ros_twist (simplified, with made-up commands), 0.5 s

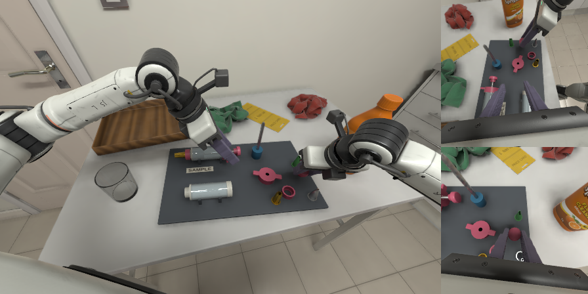R 512 -157 941, 42 9 -90, 17 -99 -2, 32. L 455 71 1030, 25 -44 -86, -86 -50 1, 51. Base. Head 14 45. Camera 149 20 1360, 68 17 -71, 24 -97 0

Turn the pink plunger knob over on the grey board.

right_twist: {linear: {x: 0.002, y: -0.003, z: -0.053}, angular: {x: -0.05, y: 0.02, z: 0.02}}
right_gripper: {position: 0.047}
left_twist: {linear: {x: 0.000, y: 0.000, z: 0.000}, angular: {x: 0.00, y: 0.00, z: 0.00}}
left_gripper: {position: 0.051}
cmd_vel: {linear: {x: 0.000, y: 0.000}, angular: {z: 0.000}}
head: {pan: 0.00, tilt: 0.00}
